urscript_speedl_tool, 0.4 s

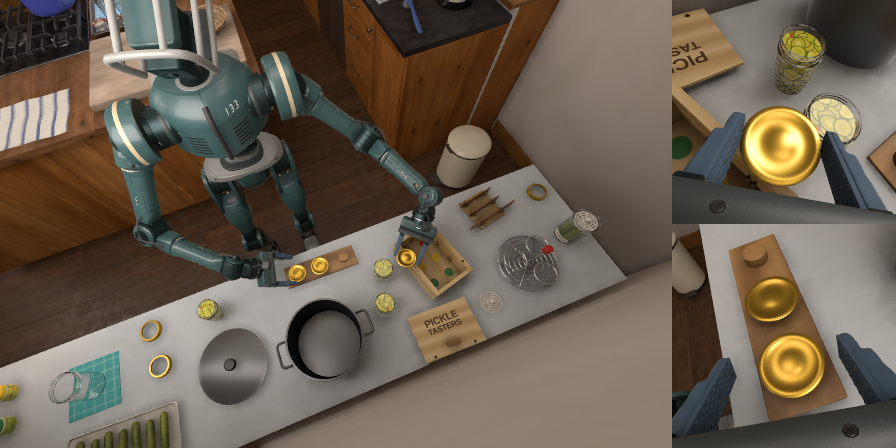R -234 1064 324, 75 65 15, 19 0 -98, 86. L 163 992 341, -32 64 -70, -91 0 42, 64. Base. Camera 1130, -6 90 42, 100 7 0

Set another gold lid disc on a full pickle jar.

speedl(in_tool([-0.035, 0.002, 0.070, -0.01, 0.00, 0.01]), a=5) # right
rq_move(114) # right
speedl(in_tool([0.052, 0.114, 0.085, 0.01, 0.01, 0.01]), a=5) # left
rq_move(114) # left
set_base([0.000, 0.000, 0.000])
